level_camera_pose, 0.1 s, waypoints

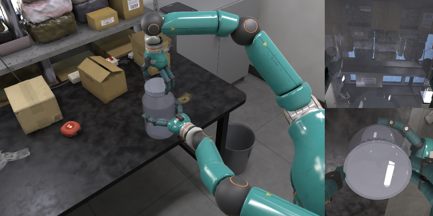R -50 640 868, 1 100 1, 75 0 -66, 83, tips 0 -53 145, 12 46 146, -12 48 146. L -48 754 866, -62 1 79, -79 1 -62, 118, tips 0 70 146, 12 -65 147, -12 -65 147. Camera 872, -3 65 75, 100 5 0
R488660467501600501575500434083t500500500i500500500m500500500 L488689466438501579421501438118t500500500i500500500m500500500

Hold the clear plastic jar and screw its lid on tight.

R487661467500600500535500406068t500525498i500480498m500478498 L488689467439501579421500439103t500484504i500514503m500514503
